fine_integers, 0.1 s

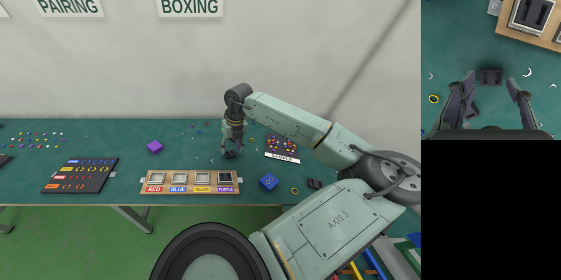R 643 -90 46, -1 0 -100, -26 97 0, 59. Base. Head 0 45. Camera 238 0 506, 71 0 -71, 0 -100 0
64279,-8991,4609,4051,-31063,20,5879,0,0,0,-16,7852

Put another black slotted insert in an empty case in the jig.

64278,-8991,3709,4041,-31084,26,5879,-13,2,0,-9,7843
